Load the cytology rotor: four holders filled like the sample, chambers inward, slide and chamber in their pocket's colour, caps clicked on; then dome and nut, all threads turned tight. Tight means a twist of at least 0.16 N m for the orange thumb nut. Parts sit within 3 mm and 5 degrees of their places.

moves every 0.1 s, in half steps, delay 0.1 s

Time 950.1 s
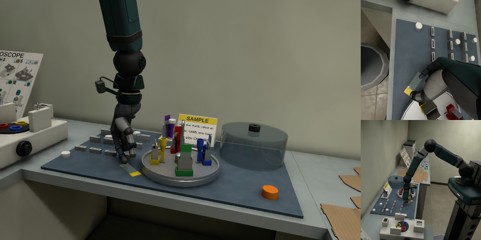C515 R470567404535580451454560565027t515518624i515576626m506544574e454429376

R500504500
hold
Ri500502500
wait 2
Ri500503500
R497500500500496500500
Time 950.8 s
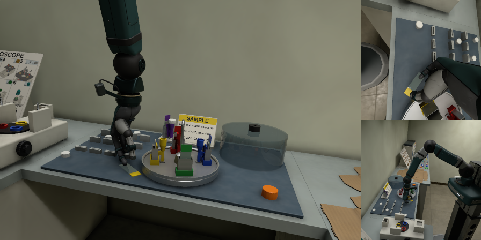C515 R470568404535580451454560565026t515518624i515574625m506544574e454430376

R491500501500490500500
R484502502500486500500
R481502501500482500500i499503500
R480500502500480500500
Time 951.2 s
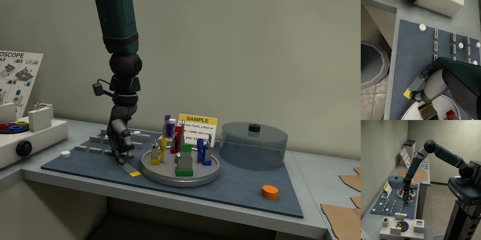C515 R468568404539580454449560561026t515518624i515574625m506544574e453430377

R480500502500482500500
R484500502500486500500i500503500
hold
hold
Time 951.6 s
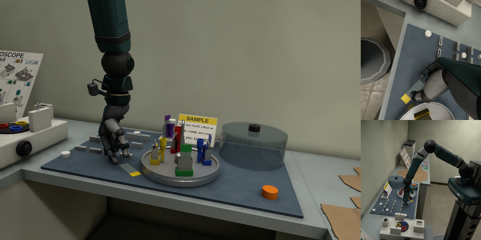C515 R464568405544580459442560555027t515518624i515576625m506544574e450429377

Ri500501500
hold
hold
Ri500500501
hold
hold
Ri501500500
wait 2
Ri500499500
hold
R503492500500496500500
R510486503500494500500
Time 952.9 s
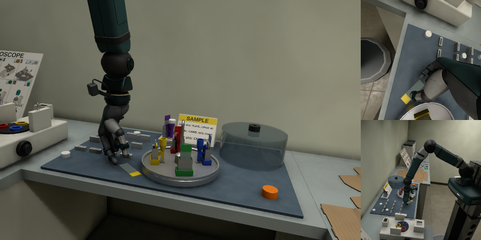C515 R464568405544580459442560555026t515518624i516575626m506544574e450429377

R519488506500492500500
R526496508500490500500
R529500509500490500500
R529502509500490500500
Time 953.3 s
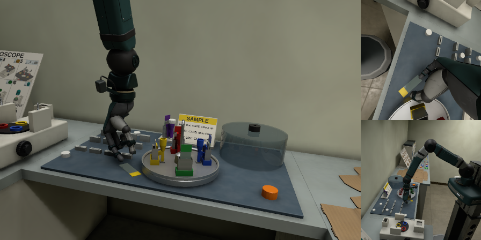C515 R469566407547580462438560551026t515518624i516575626m506544574e451428377

R527504510500490500500
R526506508500490500500
R516510506500492500500
R507512503
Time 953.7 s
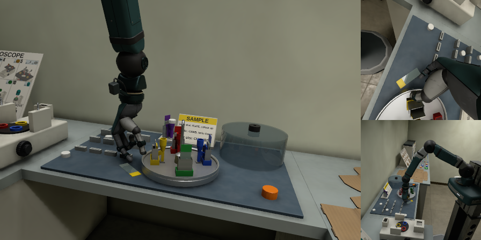C515 R474567408549580465435560546026t515518624i516575626m506544574e454430376

R500510500500498500500
R499504498500498500500i499501500
R496502495500494500500
R490502493500490500500
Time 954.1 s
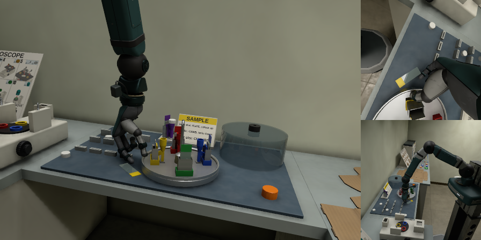C515 R475569409550580466434560545026t515518624i515573625m506544574e455432377

R486502491500478500500i500503500
R483502490500468500500i500504500
R482502488498462501500
R482500488498462501500i500505500
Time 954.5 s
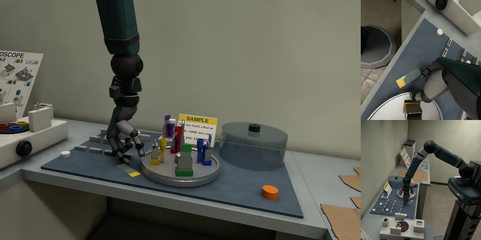C515 R472569407555580476427560532025t515518624i515573625m506544574e453431377

R485500489500464500500
R485502489500466500500i500506501
R491502491500478500500
hold
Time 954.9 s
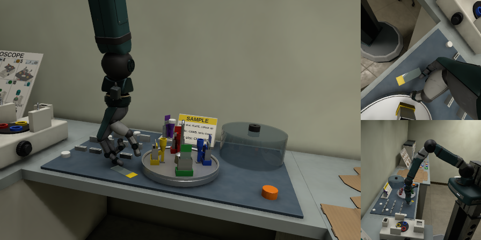C515 R469569406559580489421560514026t515518624i515574625m506544574e451429377

Ri500506501
R499502498i500507501
hold
hold
Ri500508500
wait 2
R500492500
R503482500500502500500i500508501
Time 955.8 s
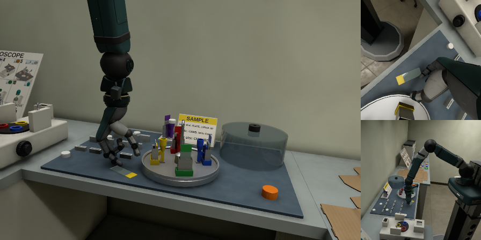C515 R469569406560580492421560511026t515518624i515574625m506544574e450428377

R503478498510508497500
R505480494521516495500i500497500
R506486488533526491500i500494499
R507492485542532490500
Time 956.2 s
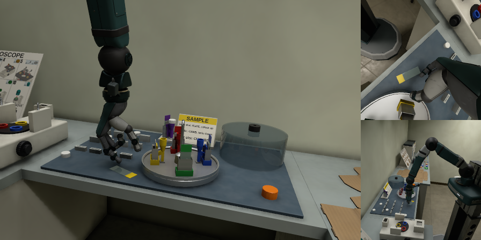C515 R470565405561579494423561520030t515518624i515581626m506544574e450424374

R508494487546534492500i500497500
R508496487550534494500
R509498486551534495500
R509500486552532497500
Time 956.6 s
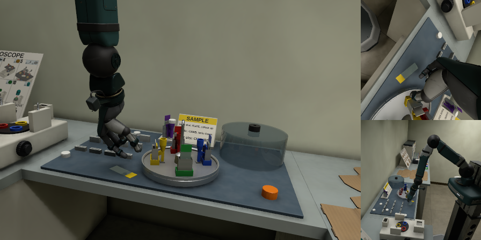C515 R471563403565576504436552557027t515518624i515576625m506544574e452420372

R509502489553530499500
R509504489553528499500
R509508491553526501500
R507512493554524503500
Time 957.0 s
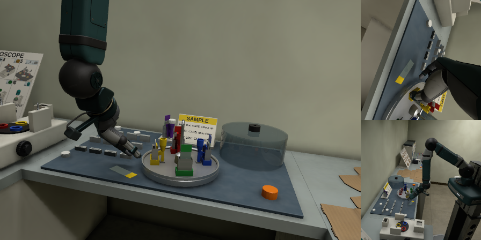C515 R473563401568571516453525585027t515518624i515576626m506544574e456428375

R507516493554522503500
R507518493551518503500
R505520496538512502500
R502522499523506501500
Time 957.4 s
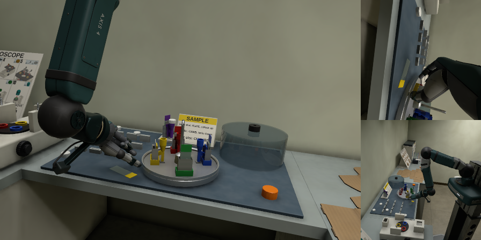C515 R475566399570565531468489594027t515518624i515576626m506544574e461447380

R500520500510502500500
R500518500
R500518500
R500516500
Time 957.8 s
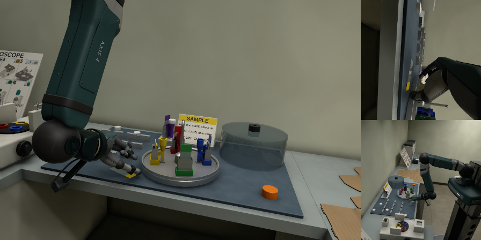C515 R475570399570562536471479593027t515518624i515576626m506544574e462457381

R500510500
hold
Rt503499501
hold
Rt504498501
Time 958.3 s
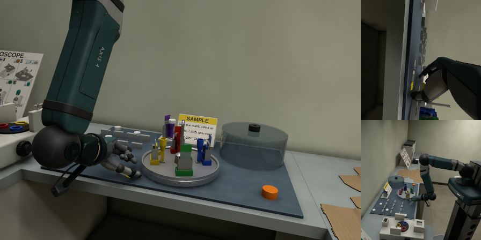C515 R475572399570562535471479593025t513520624i515576626m506544574e462459381

hold
Rt505497501
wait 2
R495502506t505496500
R490500507502498503500t506496500
R486500508502498503500
R485500506502498503500
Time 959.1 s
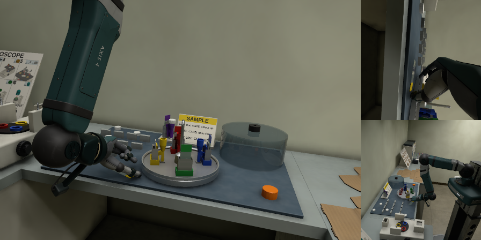C515 R475571399570562536471479593028t513517624i515576626m506544574e461458381

R486500508501498504500t507500500
R488500511501498504500t507501500
R489500513502498503500t508503500
R489502513502498503500
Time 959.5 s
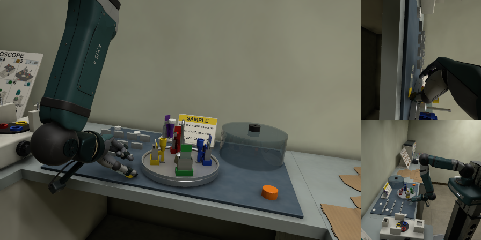C515 R472571401568563538470477593031t513514624i515576626m506544574e459458382

R488502514501498504500t508505500
R488502514501498504500t508506500
R493502510t508507500
hold
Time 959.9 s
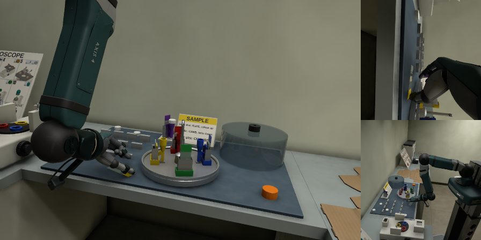C515 R470571403566564539469476592030t514515624i515576626m506544574e458457383

Rt508507500
hold
hold
Rt507505499
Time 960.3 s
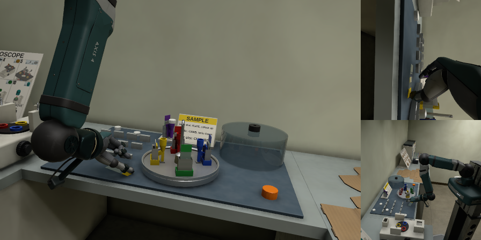C515 R470571404566564539469476592027t515518625i515576626m506544574e457457383

Rt507505499
hold
hold
Rt506503500
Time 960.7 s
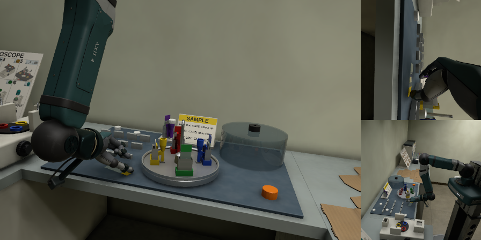C515 R470571404566564539469476592025t516520624i515576626m506544574e457457383

Rt506502500
R495502506501500502500
R490502510502498503500
R489502513t505501500
R489502513502498503500
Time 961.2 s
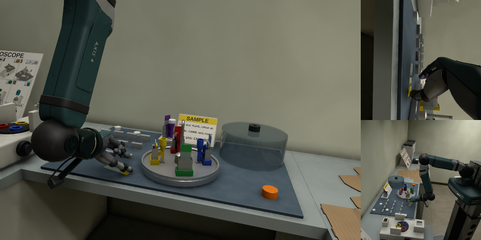C515 R469571405565564540468475592025t516520624i515576626m506544574e457457383

R488502514501498504500
R488502514501498504500
R489502513502498503500
R489502513502498503500t506501500
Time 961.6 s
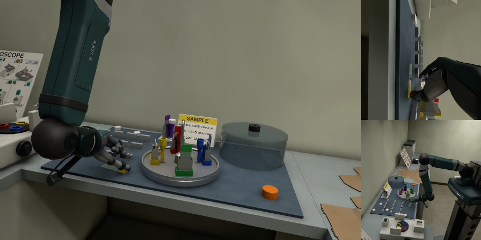C515 R467571407563566541468474591026t515519624i515576626m506544574e455456384

hold
hold
R497498502
R498492501
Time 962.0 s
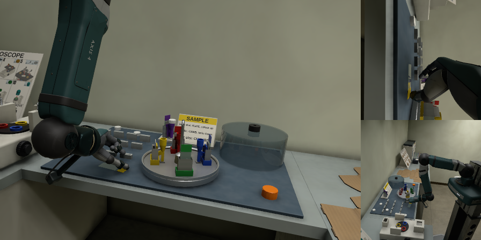C515 R466571408562566542467473591027t515518624i515576626m506544574e454456384

R500486500500500500500t505502500
R500482497500502503500t500501500
R503480493494508516500t496499500
R504480492491516531500t495499500
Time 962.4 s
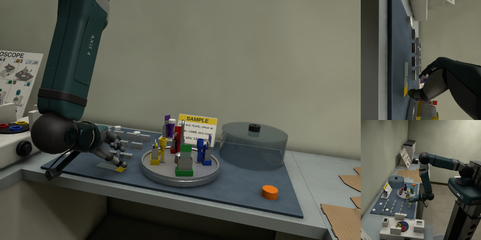C515 R466568408562567542468473591025t521520624i515576626m506544574e454453384

R507480493487524544500
R507482493486530552500t498499500
R507482493484534553500
R507482493483538552500
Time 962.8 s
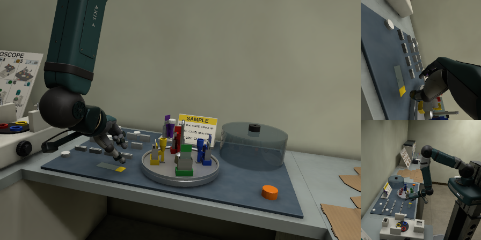C515 R466565406544586527491474596026t516519624i515576626m506544574e455438380

R507484493483540552500
R509484491482542547500
R507484490485538541500
R505486489486532532500
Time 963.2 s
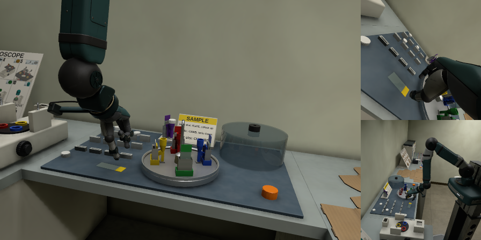C515 R466562403514599507526489596026t516518624i515576626m506544574e456424373

R503492493491518519500
hold
R502500499500500500500
hold
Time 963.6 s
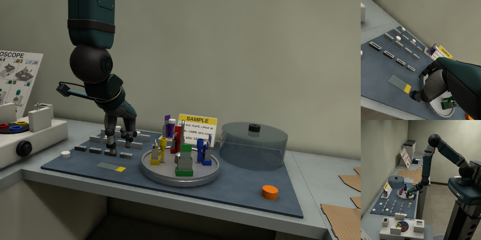C515 R466560402500600500541501591026t516518624i515576626m506544574e456419369

R500500500500500500500
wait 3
Rt500499500i500501500
Rt499493501i499509501
Rt499482501i499519501
Rt499474499i500523499
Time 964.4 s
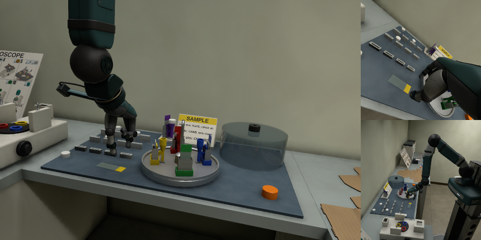C515 R466560402500600500541500591029t515517625i515578626m506544574e456419369

Rt500476498i501521497
hold
hold
hold
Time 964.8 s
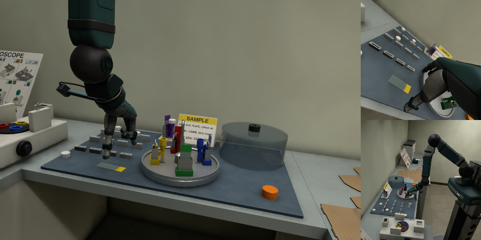C515 R466560402500600500541500591069t515490624i515604624m506544574e456419369

hold
R500520503502500499500t500515501i500489501
R498538504t500516501i500489502
R497546502502500499500t500514499i500487501
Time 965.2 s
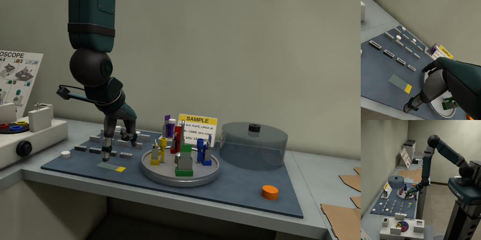C515 R466563402500600500541500591061t515495624i515599625m506544574e456421370

R498542501t500509493i500488491
R500524500502500499500t501511486i500489489
R500508500t501510484i501488483
Rt501510488i501490489
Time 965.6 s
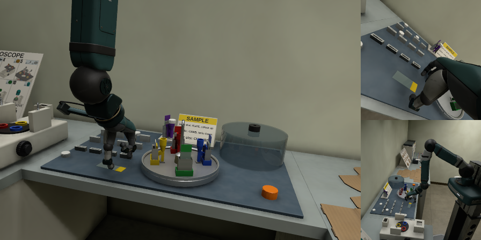C515 R466570402500600501541499591037t516512615i515583617m506544574e458429374

Rt500505494i501490493
Ri500497498
Rt500503499i500499499
Rt500507498i501495498m500500499
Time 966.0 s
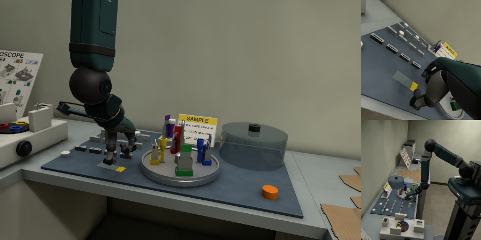C515 R466570402500600502541498591025t516518607i516573608m506544574e458429374

Rt500503500i500499500m500500501
Rt500506499i501493498m500500499
Rt501498501i500500501m500500501
Rt501501500i501496500m500500499
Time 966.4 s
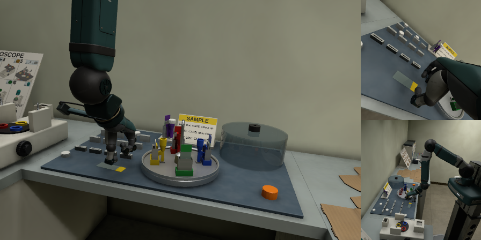C515 R466570402500600502541498591018t516524606i517569606m506544574e458429374

Rt500499501i499503502m500500501
R500504500
R500516500
R500524500i500501500
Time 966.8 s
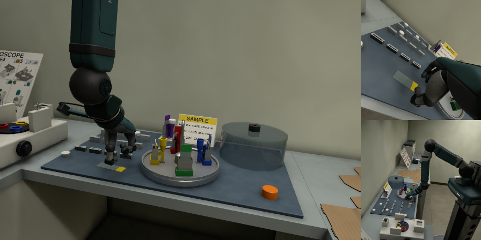C515 R466570402500600501541499591019t517523607i517571608m506544574e458429374

R501526502
R500524500
R500518500
R499512498
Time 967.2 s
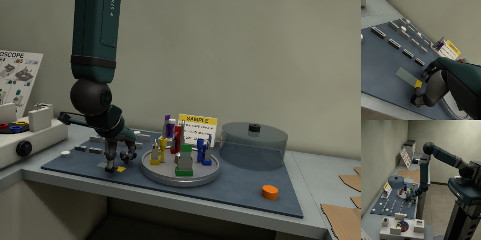C515 R466576402500600501541499591019t516523607i517571608m506544574e459435376

hold
hold
R500500500
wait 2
R500502500
R500504500
R500506500
Rt501500500
hold
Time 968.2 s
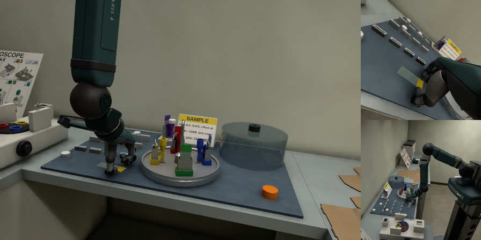C515 R466577402500600502541498591019t516523606i517571607m506544574e459436377

Rt501499500
hold
R500504500
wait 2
Rt501504501i500495501
hold
Rt501505500
R499506498i501495500
Ri501495500
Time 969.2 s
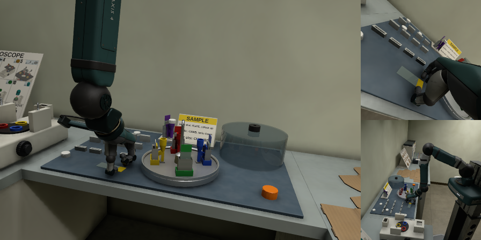C515 R466577403500600502541498591015t517526606i517567608m506544574e459436377

Rt500501500i501495500
R499504498t500497500i501495500
Ri500495500
Rt501500500i500499500
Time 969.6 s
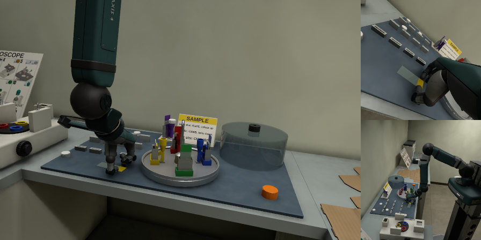C515 R466577403500600502541498591012t517526606i518563608m506544574e459437377

R498506497t500504500i500498499m500500498
Rt500505499m500500497
hold
R500504500m500500497
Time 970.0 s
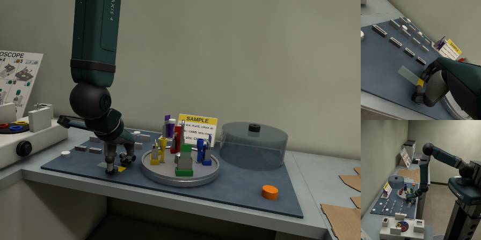C515 R466577402500600502541498591011t517528606i518564607m506544572e459437377

Rm500500497
R501506502m500500497
hold
Rm500500497
hold
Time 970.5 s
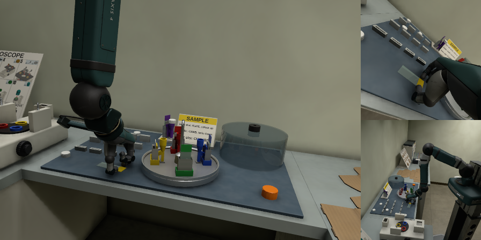C515 R466577402500600502541498591011t517528606i518564608m506544569e459437377

R501504502
Rm500501498
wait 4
R501502502
R501500502
hold
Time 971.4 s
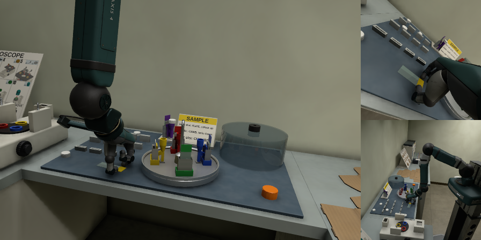C515 R466577402500600502541498591011t517528606i518564608m506545565e459436377

R502498499
R502494499
R500490500
R500486500
